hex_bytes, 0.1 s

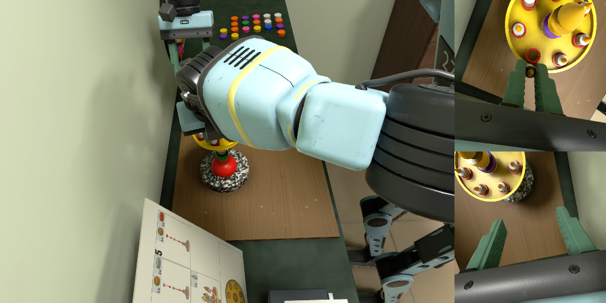R -118 438 616, -2 94 -35, -100 -1 3, 60. L -71 484 452, -8 94 33, 97 0 23, 12. Base. Camera 1535, -6 77 64, 100 8 0

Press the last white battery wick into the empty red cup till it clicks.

80080080080080080073E810806851800800800FFF800800800
